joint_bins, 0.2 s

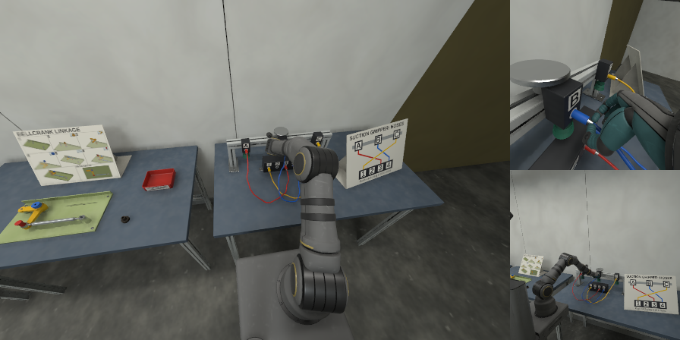R joints 14 50 18 80 97 -45 -28, 662 -111 162, 54 3 -84, 7 -100 1, 0, tips 15 29 91, 16 45 92, 6 37 56. Torso joints 593. Base. Head -9 49. Camera 18 147 783, 65 -10 -75, -15 -99 0

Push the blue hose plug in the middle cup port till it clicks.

128 128 128 128 128 128 128 54 126 115 134 125 145 134 128 128 130 128 128 128 128 128 128
